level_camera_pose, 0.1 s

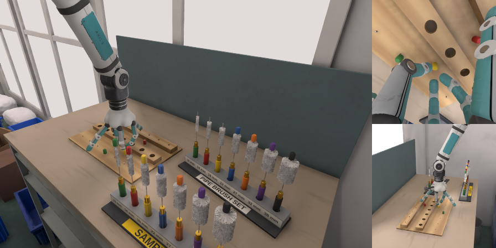R -225 461 696, 0 100 0, 75 1 -67, 21, tips 0 -19 147, 108 -35 133, 11 15 146, -11 15 147, -113 -37 129. Base. Camera 517, 1 47 88, 100 -2 0
R444615424500600500575501433021t500500500i500500500m500500500r500500500l500500500 B500500500

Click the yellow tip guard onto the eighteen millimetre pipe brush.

R445619424500600500575500433021t500501500i504499496m500500499r500500499
